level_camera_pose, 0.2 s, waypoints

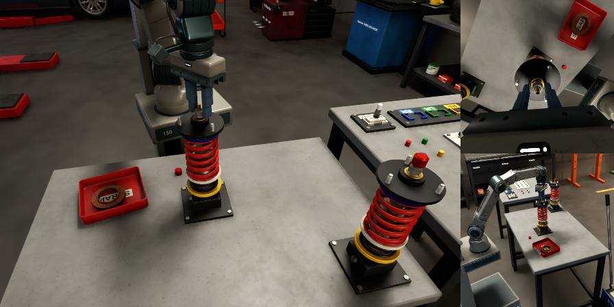R -66 318 564, -1 100 1, -78 -1 63, 31. Base. Camera 618, 0 62 79, 100 0 0
R484579391499600501422499563031 B500500500

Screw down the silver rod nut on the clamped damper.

R484579391499600500406499534031 B500500501
